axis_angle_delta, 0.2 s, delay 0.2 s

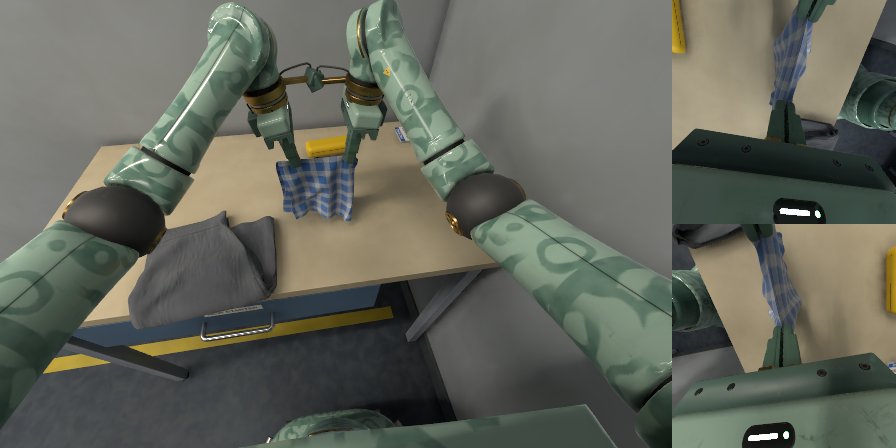R 598 -80 987, -1 15 -99, 100 5 0, 2. L 593 34 989, 1 -21 -98, -100 -6 0, 2. Base. Head -6 52. Camera 161 -8 1317, 62 -6 -79, -10 -100 0

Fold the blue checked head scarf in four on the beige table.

right position: 1.7 -0.1 0.0; rotation: -0.06 -0.99 -0.15 1.7; gripper: 0.0
left position: 1.7 0.1 0.0; rotation: 0.17 -0.99 -0.01 1.8; gripper: 0.0
base: 0.0 0.0 0.0
